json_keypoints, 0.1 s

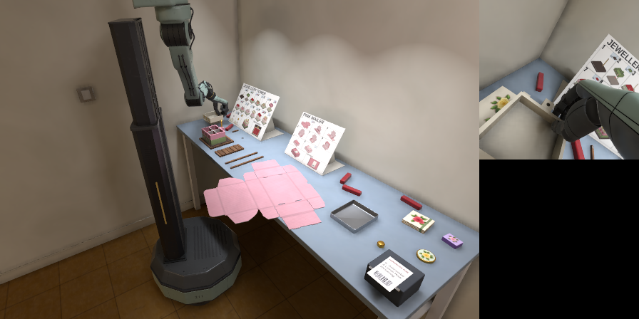R 280 602 74, 0 0 -100, 92 38 0, 1, tips 19 46 148, 30 67 149, 8 66 149, -14 52 67. Base. Camera 149 -1343 824, 11 86 -50, 99 -15 -5
{"arm": {"points": [280.3, 602.1, 194.3, 270.4, 598.0, 74.3, 290.2, 606.2, 74.3], "thumb": [19.2, 45.8, 147.8], "index": [29.8, 66.6, 149.4], "middle": [7.6, 66.1, 148.9], "ring": [-13.6, 52.1, 67.2]}, "base": [0.0, 0.0, 0.000]}

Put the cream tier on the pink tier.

{"arm": {"points": [279.8, 586.4, 206.1, 270.3, 582.7, 86.1, 288.8, 590.4, 86.1], "thumb": [21.4, 66.9, 139.7], "index": [28.0, 56.0, 145.1], "middle": [7.1, 56.9, 144.0], "ring": [-13.6, 52.2, 67.3]}, "base": [-0.1, 0.0, 0.000]}
